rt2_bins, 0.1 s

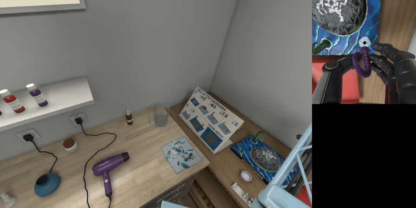R 565 -507 122, 0 -1 -100, 62 -79 1, 15, tips 0 -16 176, 30 27 178, 0 21 177, -30 27 178. Base. Camera 22 222 896, 73 17 -66, 23 -97 0

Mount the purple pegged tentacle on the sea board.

0 130 129 123 128 128 130 254 128 128 128 128 128 128 128 128 128 128 128 128 128 128 128
